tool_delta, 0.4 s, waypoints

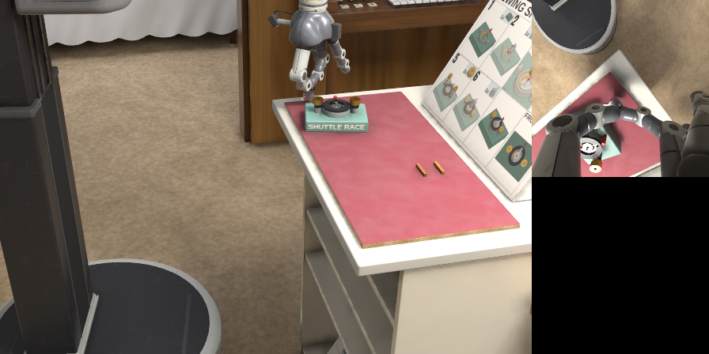R 96 664 1513, 0 100 0, 50 0 87, 0, tips 0 -12 158, 30 116 164, 0 8 160, -30 118 163. Base. Camera 717, 0 51 86, 100 1 0

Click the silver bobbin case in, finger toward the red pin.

R497498482499499482500t500506497i500496503m500490494r500499500 B500500500
